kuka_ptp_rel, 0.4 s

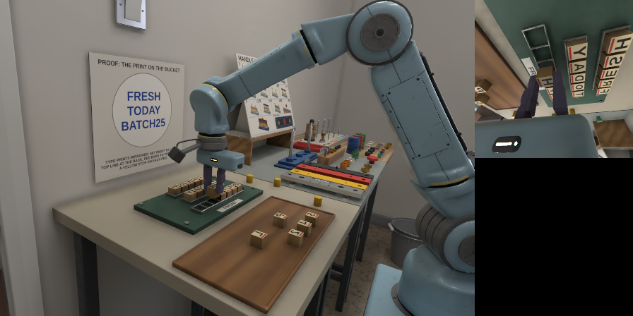R joints -25 27 -11 95 -14 69 84, 546 152 57, -1 -1 -100, 100 -1 -1, 23. Torso joints 331. Camera 170 663 291, 50 -83 -25, -84 -53 8

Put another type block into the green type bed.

PTP_REL {A1 -0.01, A2 0.33, A3 0.06, A4 0.82, A5 0.56, A6 -1.40, A7 0.40}
GRIP(19.6)
